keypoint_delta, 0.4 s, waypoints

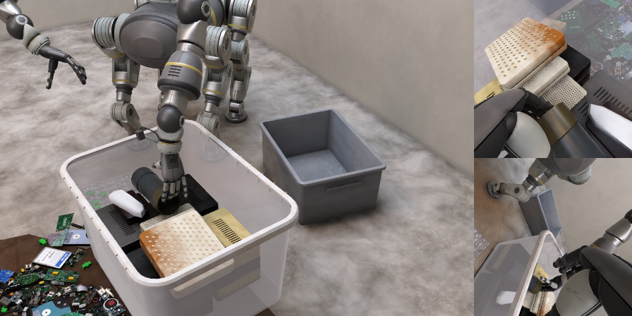R -519 678 1383, 14 83 -54, 97 -1 24, 81, tips 13 -10 103, 18 89 104, 3 90 105, -11 90 102, -24 88 86. L -241 895 1169, -39 87 31, -36 -45 82, 81, tips 12 23 98, 18 -86 105, 3 -77 108, -11 -77 104, -33 -104 71. Camera 1151, -2 57 82, 100 3 0

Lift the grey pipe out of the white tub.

R500501500500499501500499500 L495480506500501498501499498t500501500i500497499m500504498r500501500l500500500
